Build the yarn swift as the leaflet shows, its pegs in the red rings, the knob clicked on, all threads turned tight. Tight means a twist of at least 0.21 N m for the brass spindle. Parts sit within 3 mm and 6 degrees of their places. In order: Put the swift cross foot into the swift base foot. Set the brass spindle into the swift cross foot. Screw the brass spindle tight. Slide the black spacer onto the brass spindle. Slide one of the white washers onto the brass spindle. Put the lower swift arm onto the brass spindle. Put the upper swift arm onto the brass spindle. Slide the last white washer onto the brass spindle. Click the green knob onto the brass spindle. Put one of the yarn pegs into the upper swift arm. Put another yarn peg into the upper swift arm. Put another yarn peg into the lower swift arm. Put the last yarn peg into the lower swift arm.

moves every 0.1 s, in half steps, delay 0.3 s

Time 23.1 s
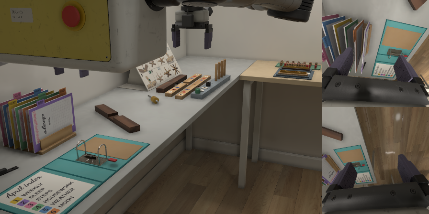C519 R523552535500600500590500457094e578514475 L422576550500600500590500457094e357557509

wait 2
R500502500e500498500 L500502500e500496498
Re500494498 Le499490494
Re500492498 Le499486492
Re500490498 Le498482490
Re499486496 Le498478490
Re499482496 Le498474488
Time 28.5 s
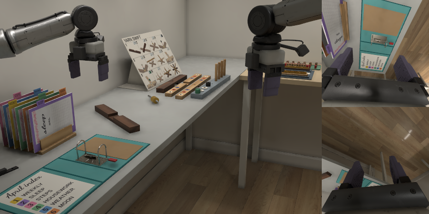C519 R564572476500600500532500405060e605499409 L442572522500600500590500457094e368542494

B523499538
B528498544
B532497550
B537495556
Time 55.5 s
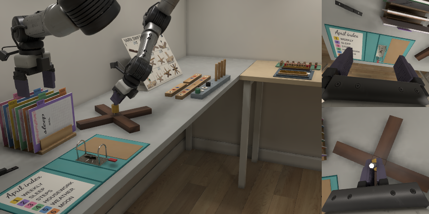C519 R451615595442576529545500590010e495541652 L407578505500600500544500590094e461514447

R500504502500500500516
hold
hold
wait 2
R500498498
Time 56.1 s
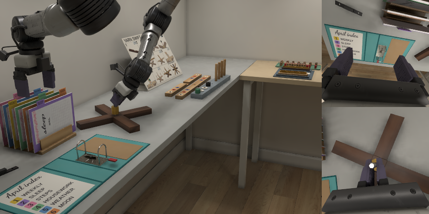C519 R451616595442576529544500590010e495541651 L407578505500600500544500590094e461514447

R500498498500498498500
R500500498497496496500
R498500500497494492500
R500500502494490489500
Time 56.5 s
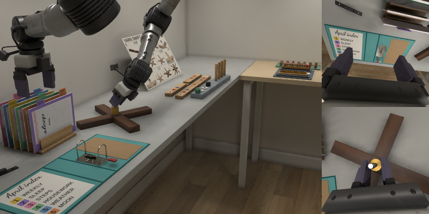C519 R451616595442576529545500590026e495541651 L407578505500600500544500590094e461514447

R498498502493484483500
R498500502492480477500e480474525
R498500500490480473500
R498500500492478473500
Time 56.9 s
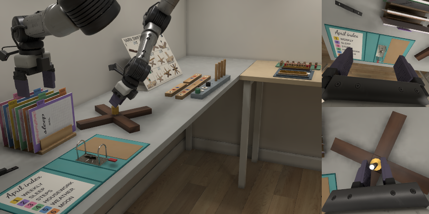C519 R451616595445580524540500592026e494540653 L407578505500600500544500590094e461514447

R498502500494478473500
R498504500493478471500
R498504500495478470500e471470507
R500504502495476470500
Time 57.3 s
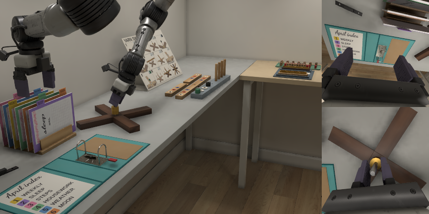C519 R451616595457590512526500596026e491535658 L407578505500600500544500590094e461514447

R500504500497476470500
R500504500499478470500
R502504498500480474500
R500504500499484478500
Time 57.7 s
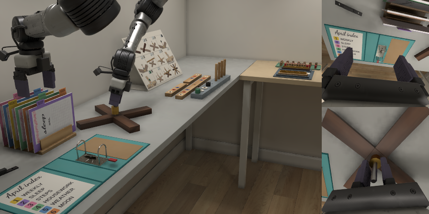C519 R451617595476597503510499600026e485530660 L407578505500600500544500590094e461514447

R502504500500488484500
R500502498500492490500
R502502500501496494500
hold
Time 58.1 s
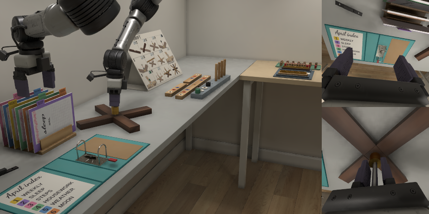C519 R451618595494600500495500600026e481526657 L407578505500600500544500590094e461514447

R500500502
R500500500500500500474
hold
hold
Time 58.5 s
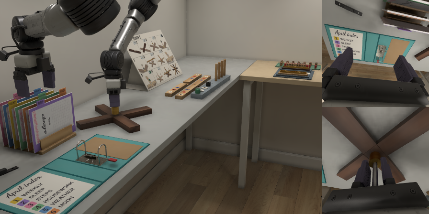C519 R451618595500600500491500600026e480526656 L407578506500600500544500590094e461514447

hold
hold
hold
R498500500500506500500
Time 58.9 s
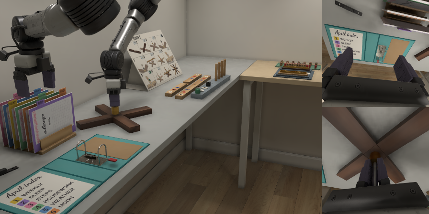C519 R451618595500600500491500600010e480526656 L407578505500600500544500590094e461514447

R498500500500542500500e508508501
R500502500500580500500
R500502500500600500500
R500502500500606500500e533532503
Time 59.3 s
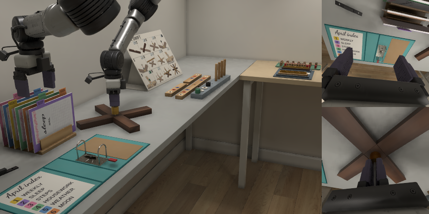C519 R451618595500600500496500600010e480526656 L407578505500600500544500590094e461514447

R500502500500608500500
R500502500500606500500
R500502500500606500500e536532496
R500502500500606500500
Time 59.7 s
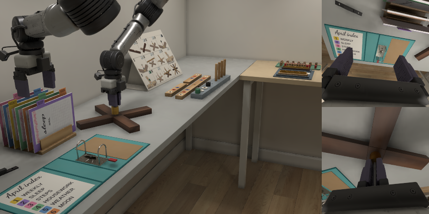C519 R451618595500600500562500578010e486532657 L407578505500600500544500590094e461514447

R500502500500604500500e535530490
R500502498500604500500e548538482
R500502498500606502500e577560464
R500502498500600502510e595568445
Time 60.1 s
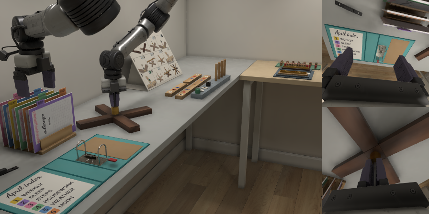C519 R451618595500600500599500513010e493538656 L407578505500600500544500590094e461514447

R502502500500564500500e568546455
hold
hold
hold
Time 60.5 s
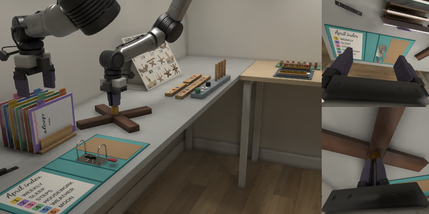C519 R451619595500600501583500445010e507549649 L407578505500600500544500590094e461514447

hold
R500500498500492500500
R500498500500456500500e502500500
R500496500500416500500
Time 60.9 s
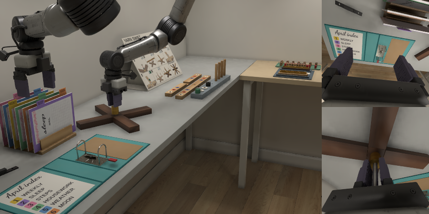C519 R451619595500600500581500441020e511551647 L407578505500600500544500590094e461514447

R500498500500394500500
R498500500500390500500e460472531
R500500500500390500500
R500500500500390500500
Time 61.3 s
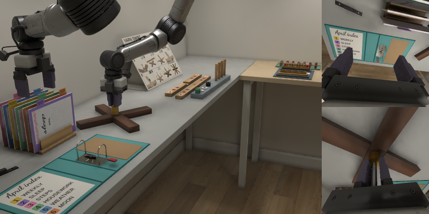C519 R451618595500600501597500478020e510551647 L407578505500600500544500590094e461514447

R500500500500390498500e459468521
R500500500500390498500
R498498500500390500500
R500500500500390500500e459466512
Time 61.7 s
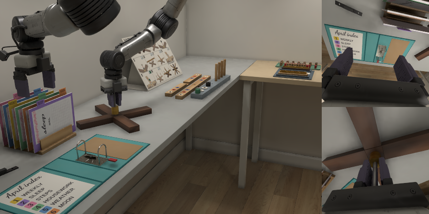C519 R451619595499600500584500554020e502545653 L407578505500600500544500590094e461514447

R500500500500390498500
R498498500500390498500
R502500500500390500500e460466502
R500500500500390500500
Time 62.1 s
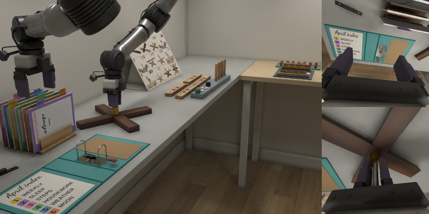C519 R451619595499600500520500598020e494538656 L407578505500600500544500590094e461514447

R498498500502390500500
R500500500502390500500
R502500500500390498500e464466491
R500500500500390498500
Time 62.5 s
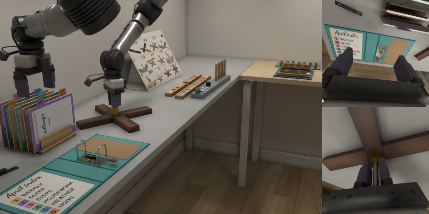C519 R451618595499600500444500583020e485531657 L407578506500600500544500590094e461514447

R498498500500390500500
R500500498500390500500
R500500500500390500500e485484492
R500500500502390500500e498498498
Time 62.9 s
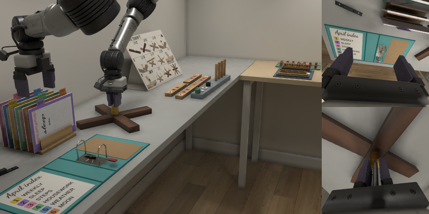C519 R451619595500600500402500517020e478524655 L406578505500600500544500590094e461514447

R502500500502390500500e504506501
R502500500500390498500e498500500
R498500500500390498500e500498500
R498500500500390500500e502502502
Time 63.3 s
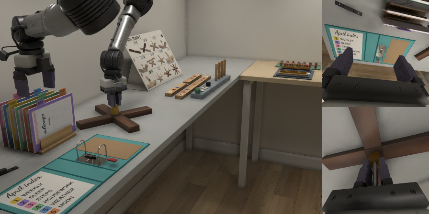C519 R451619595499600501419500442020e475521654 L407578506500600500544500590094e461514447

R502500500500390500500e500500500
R502500500500390500500e500500500
R498498500500390500500e502502502
R500500500500396500500e500500500
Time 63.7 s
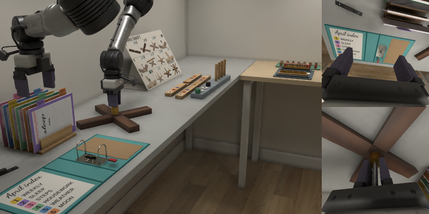C519 R451619595500600500485500401020e475521654 L407578505500600500544500590094e461514447

R500500500500434500500
R500500498500474500500
hold
hold
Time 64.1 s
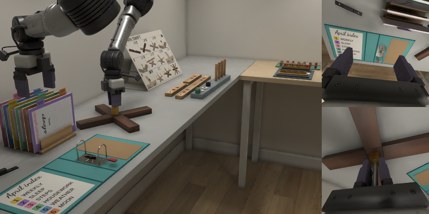C519 R451618595500600500556500417020e475521654 L407578506500600500544500590094e461514447

R500500502500500500480
hold
hold
hold
hold
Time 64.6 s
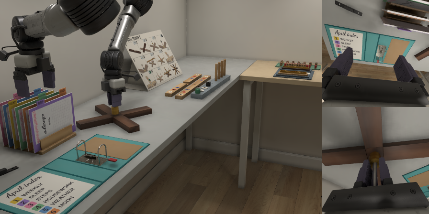C519 R451618595500600500560500420020e475521654 L407578505500600500544500590094e461514447

hold
R500500498500508500500
R500502498500544500500
R500502498500584500500
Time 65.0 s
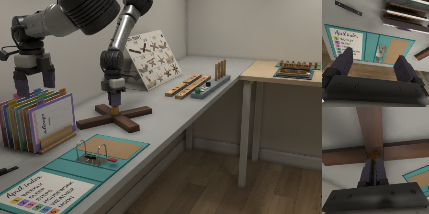C519 R451618595500600500560500420009e475520654 L407578506500600500544500590094e461514447

R500504498500606500500
R500504498500610500500
R500504500500612500500
R500504500500612500500
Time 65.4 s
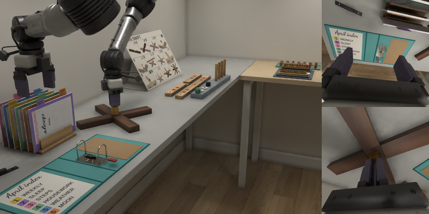C519 R451618595500600500524500403009e477523655 L407578506500600500544500590094e461514447

R500504500500612500500
R500504500500610500500
R500504500500610500500
R500504500500612500500e535532492
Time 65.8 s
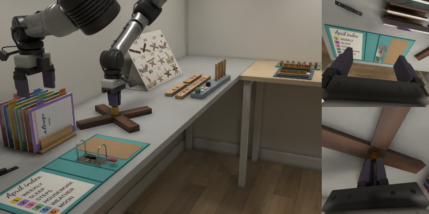C519 R451619595500600500448500415009e485530657 L407578505500600500544500590094e461514447

R500504500500612500500
R500504500500612500500
R500504500500610502500
R500504500500610500500
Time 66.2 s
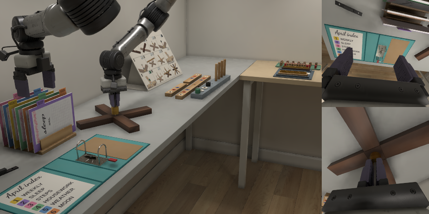C519 R451619595500600500403500477009e492537656 L407578505500600500544500590094e461514447

R500504500500612500500
R502504500500612502500e537528478
R502504500500610500500
R502504500500610500500
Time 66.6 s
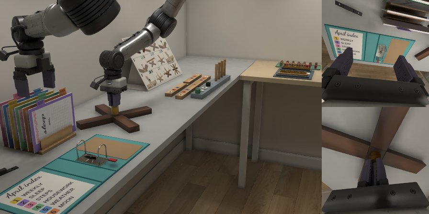C519 R451619595500600500415500553009e501544653 L407578505500600500544500590094e461514447

R502504500500612502500
R502504498500612500500
R502504498500610500500
R502504498500610502500e536522460
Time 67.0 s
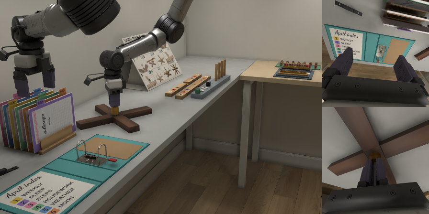C519 R451619595500600500478500598009e508550649 L406578505500600500544500590094e461514447

R502504498500612502500
R502504498500612500500
R502504498500610500500
R502504498500610500500e530510449
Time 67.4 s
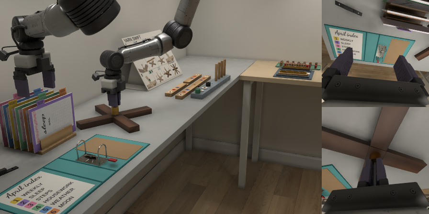C519 R451619595500600500554500584009e517555640 L406578506500600500544500590094e461514447

R502504498500612502500
R500504498500610502500
R500504498500610500500
R500504498500604500511e519500442
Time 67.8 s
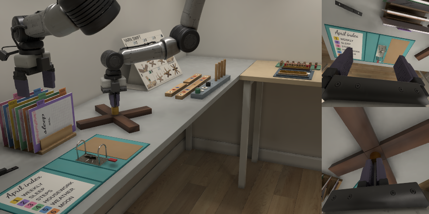C519 R451619595500600500598500521009e523558630 L407578506500600500544500590094e461514447

R500504498500568502500
hold
R500502498500506500500
R500498500500494500500
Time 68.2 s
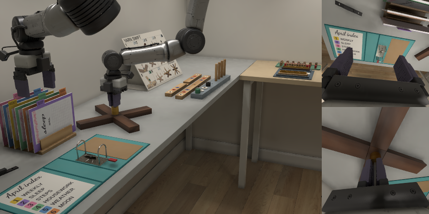C519 R451619595500600500586500449010e528558618 L407578506500600500544500590094e461514447

R500498500500456500500
R500498500500414500500
R498498502500394500500e476498565
R498498500500390500500
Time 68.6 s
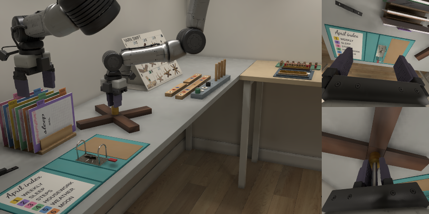C519 R451619595500600500586501449020e529558616 L407578505500600500544500590094e461514447

R500500502500390498500
R500500500500390498500
R500500500500390500500e467486558
R500500500500390500500
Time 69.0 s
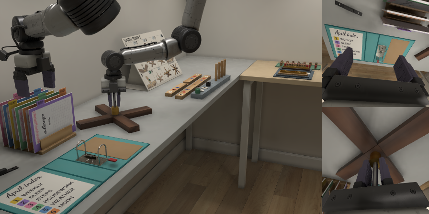C519 R451619595499600501598501522020e525558627 L407578506500600500544500590094e461514447

R500500502500392498500
R500500500500392498500
R500500500500390500500
R500500500500390500500e460476541
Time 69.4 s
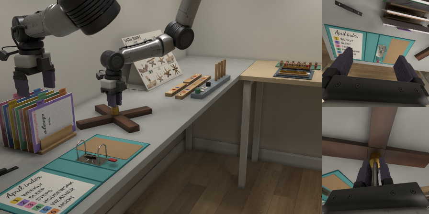C519 R451619595499600501553500585020e518555639 L407578506500600500544500590094e461514447

R500500500500390498500
R498498500500390498500
R500500500500390498500
R500500500500390500500
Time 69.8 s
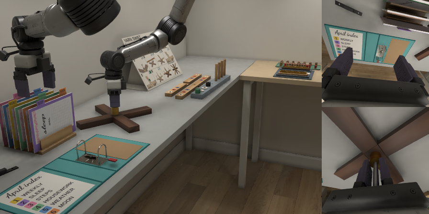C519 R451619595499600501476499597020e511551647 L407578506500600500544500590094e461514447

R500500500500390500500
R500500500500390500500e456466519
R500500498500390500500
R498498500500390498500
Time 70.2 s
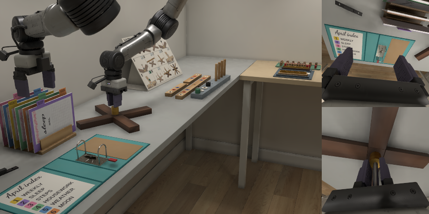C519 R451619595499600500414499551020e502546653 L407578505500600500544500590094e461514447

R500498500500390498500
R500500500500390500500
R500500500500390500500
R500500500500390500500
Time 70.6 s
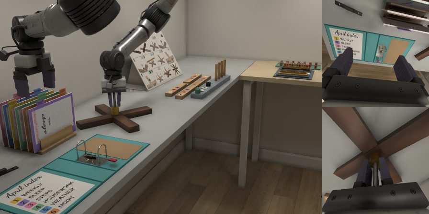C519 R451619595500600500403500474020e494539656 L407578505500600500544500590094e461514447

R500500500500392500500e459462496
R500500500502390500500
R498498500502390500500
R500500498500390498500
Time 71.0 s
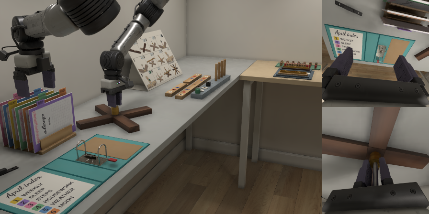C519 R451619595499600500451500413020e486532657 L407578505500600500544500590094e461514447

R502500500500390498500
R500500500500398500500
R500498500500434500500
hold
